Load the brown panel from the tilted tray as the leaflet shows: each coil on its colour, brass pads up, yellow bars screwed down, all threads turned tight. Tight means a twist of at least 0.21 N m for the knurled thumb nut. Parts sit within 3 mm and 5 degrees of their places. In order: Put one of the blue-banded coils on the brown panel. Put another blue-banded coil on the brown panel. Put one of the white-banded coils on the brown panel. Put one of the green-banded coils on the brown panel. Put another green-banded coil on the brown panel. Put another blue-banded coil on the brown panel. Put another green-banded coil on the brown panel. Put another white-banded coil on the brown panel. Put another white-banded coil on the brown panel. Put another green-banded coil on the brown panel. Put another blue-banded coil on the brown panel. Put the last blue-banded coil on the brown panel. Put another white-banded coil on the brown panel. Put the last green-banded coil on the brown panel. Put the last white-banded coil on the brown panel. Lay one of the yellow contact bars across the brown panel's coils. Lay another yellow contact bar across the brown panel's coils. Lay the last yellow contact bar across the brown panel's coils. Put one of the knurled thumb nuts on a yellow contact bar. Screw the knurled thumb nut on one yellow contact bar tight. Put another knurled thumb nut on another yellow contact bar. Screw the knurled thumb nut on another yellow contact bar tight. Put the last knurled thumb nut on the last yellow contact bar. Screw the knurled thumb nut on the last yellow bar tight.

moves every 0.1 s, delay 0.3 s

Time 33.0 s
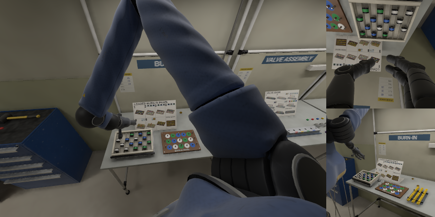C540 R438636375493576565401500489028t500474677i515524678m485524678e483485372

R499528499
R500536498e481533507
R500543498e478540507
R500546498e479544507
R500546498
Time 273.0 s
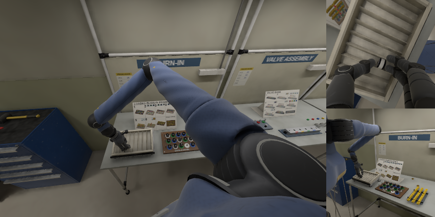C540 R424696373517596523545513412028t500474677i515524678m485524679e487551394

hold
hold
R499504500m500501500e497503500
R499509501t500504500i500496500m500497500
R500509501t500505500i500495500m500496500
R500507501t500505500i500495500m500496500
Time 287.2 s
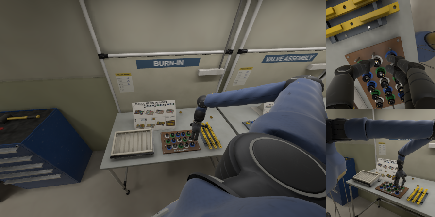C540 R566699397500600500468499405028t500474677i515525679m485524678e651559355

R515499510500518499500
R516499510500519499500
R516499510500519500500
R516499510501518500500
R516499510501518499500
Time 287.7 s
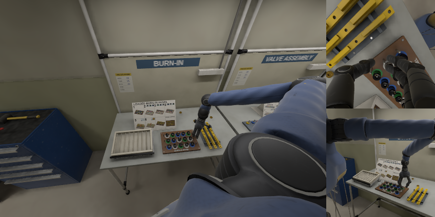C540 R575699404500600499437499423028t500474677i515525679m485524678e654558352

R516499510500519499500
R516499511500519500500
R516499510501518500500
R516498510501518500500
R516498510500519500500e501502498
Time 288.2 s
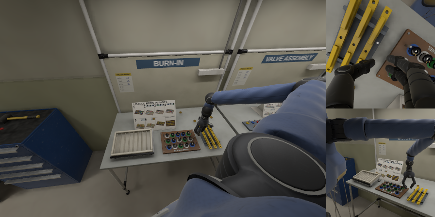C540 R584700410499600499414499449028t500474677i515525679m485524678e656558349

R515499510500518500500e500503499
R514499509500517499500e499503499
R512499507500514499500
R508499505501509500500
R504500501501504500500
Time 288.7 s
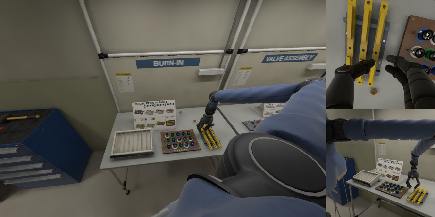C540 R592700416499600499402499481028t500474677i515525679m485524678e657558347

R501501499
R499502499
R499501499500500500500
R499500498
R500499498
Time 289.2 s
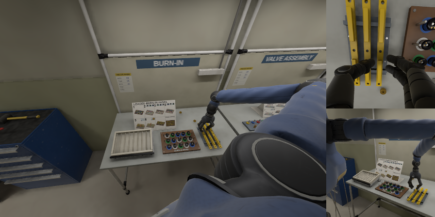C540 R594701418500600500401500489028t500474677i515525679m485524678e657558347

R500499498
hold
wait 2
R499509501500499500500
R499520502500498500500
R499520502
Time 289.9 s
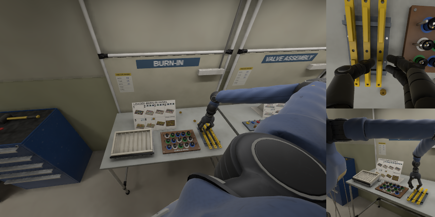C540 R594702418499600500401499489028t500474677i515525679m485524678e657558348

R499514500
R498508498
R496505497
R496504498
R498505498
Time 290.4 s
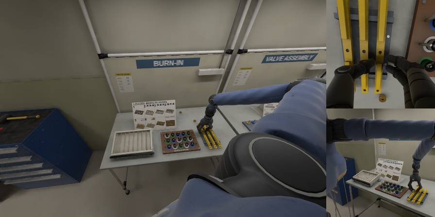C540 R594711419500600499401500488028t500474677i515525679m485524678e653559353

R499503498
hold
hold
Rt500504500i500495500m500496500
Rt500505500i500494500m500495500
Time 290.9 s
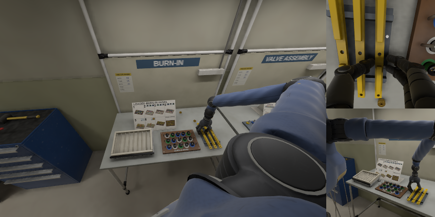C540 R593713419500600500401499488028t500474677i515525679m485524678e652559354

Rt500501500i500494500m500495500
R500499499t500498500i500494500m500495500
Rt500504499i500497499m500497499
Rt500512496i500493497m500493497
Rt500518494i500489495m500490496
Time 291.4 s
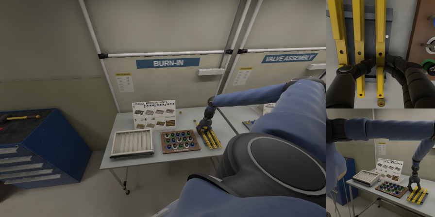C540 R593713419499600500401499488021t500476677i515518679m485520678e652559354

Rt500518493i500488495m500488495
Ri500487495m500487495
Rt500517493
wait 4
R499497499
hold
hold
hold
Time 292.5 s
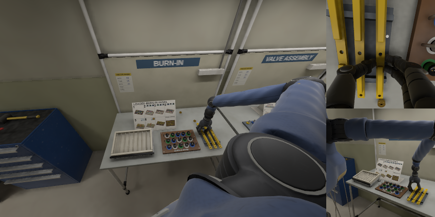C540 R593714419499600500401499488017t500479676i515517678m485519678e652559354

R500488498500499500500
R499479498500498500500
R497474498500493500500
R492475498500487499500
R484477497500483499500
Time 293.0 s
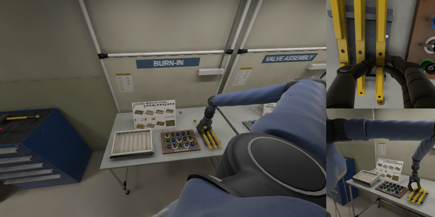C540 R593709418499600500401499486017t500479676i515517678m485518677e653559352

R477482497500482500500
R472488497499482500500
R471493496499482499500
R469495495500481499500
R470496495500481500500
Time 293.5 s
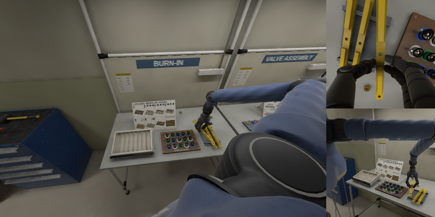C540 R583700418500600500409500458017t500479676i515517678m485518677e653558353

R470496495500482500500
R470496496500482500500
R469496496499482500500
R470496495499482500500e483499519
R470495495500482500500e482498518
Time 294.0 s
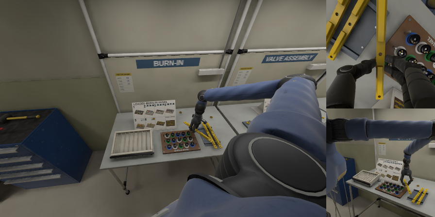C540 R567698416501600500429501429017t500479676i515517678m485518677e645559362

R470495496500482500500e483498517
R470496495500481500500e480501518
R469496495500481500500e480500518
R470495495500482500500
R470495496500482500500
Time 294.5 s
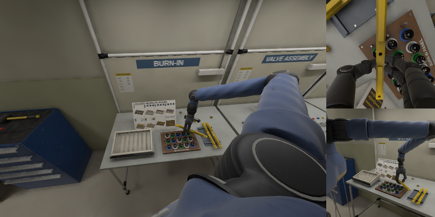C540 R551697414501600500458501409017t500479676i515517678m485518677e636559371

R470496496500482500500
R469497495500482500500
R470499495500482500500
R473502496500483500500
R481505497500487500500
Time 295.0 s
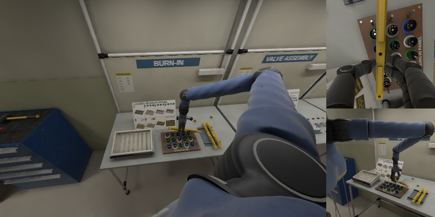C540 R535696412501600500491501400017t500479676i515517678m485518677e625558380

R490506497500491500500e487500508
R497505498
R499502499
R500502498
hold
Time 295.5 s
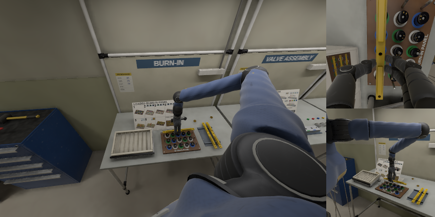C540 R527699411502600500512500401016t500479676i515517678m485518677e617559386

R499499499500499500500
R500499499
R500499498
hold
hold
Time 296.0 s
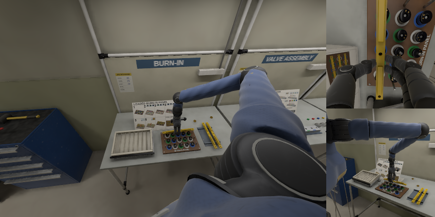C540 R527701411501600500513500401016t500479676i515517678m485518677e616559386

hold
R500500498501503499500
R499502498501505499500
R499503498
R500502499
R500501498
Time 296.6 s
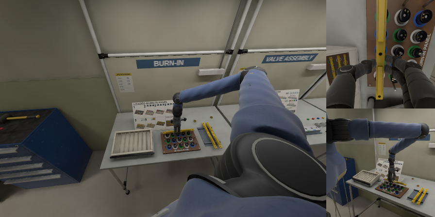C540 R527702411502600501509501400016t500479676i515517678m485518677e615560386

R500500498
R500500498
hold
hold
hold
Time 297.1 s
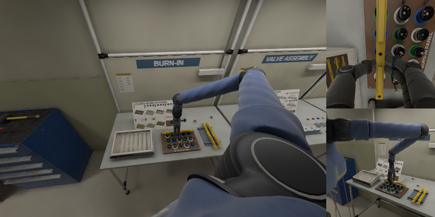C540 R527703411502600501508501400016t500479676i515517678m485518677e615560386

R499499499
R499500499
R499501499
R500502498
R500503498
R500503499
R499502499
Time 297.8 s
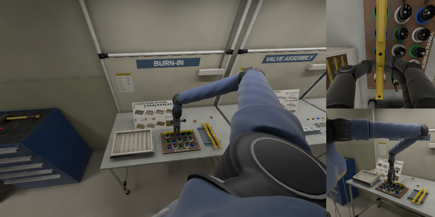C540 R527704411502600501508501400016t500479676i515517678m485518677e614561387

R500501499500501500500
R500500499
R500500498500500499500
R499501498
R499501499
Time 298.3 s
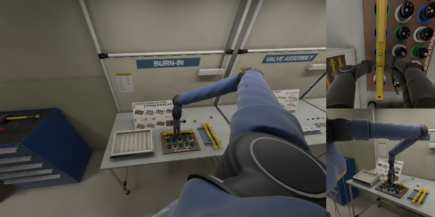C540 R527706411502600501508500400016t500479676i515517678m485518677e614562387

R500501499
R500502499
Rm500488497
R500501499501500500500
hold
